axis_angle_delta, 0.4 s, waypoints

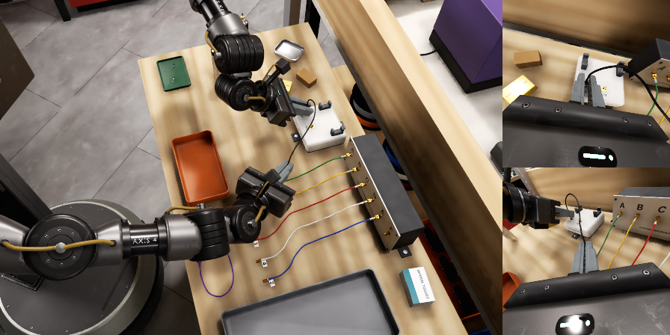R 649 241 879, 20 92 -34, 98 -21 0, 1. L 639 425 861, 66 47 -59, 58 -81 0, 8. Camera 770 -270 1758, -19 47 -86, 94 35 -1

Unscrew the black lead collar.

right position: 0.0 0.0 0.0; gripper: 0.0
left position: -0.6 -4.0 7.7; rotation: 0.02 0.57 -0.82 26.4; gripper: 0.0
